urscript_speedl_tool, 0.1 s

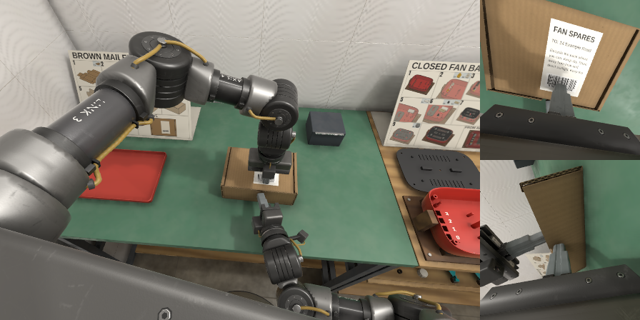R 63 630 318, -16 29 94, -4 95 -30, 0. L 79 604 367, 0 100 1, 99 0 -12, 0. Base. Head 14 54. Camera 694, 0 81 59, 100 0 0

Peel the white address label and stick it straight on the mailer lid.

speedl(in_tool([-0.011, -0.014, -0.059, -0.08, 0.01, 0.01]), a=5) # right
rq_move(255) # right
speedl(in_tool([-0.002, -0.004, -0.068, 0.00, 0.00, 0.00]), a=5) # left
rq_move(255) # left
set_base([0.000, 0.000, 0.00])
set_head([0.00, 0.00])
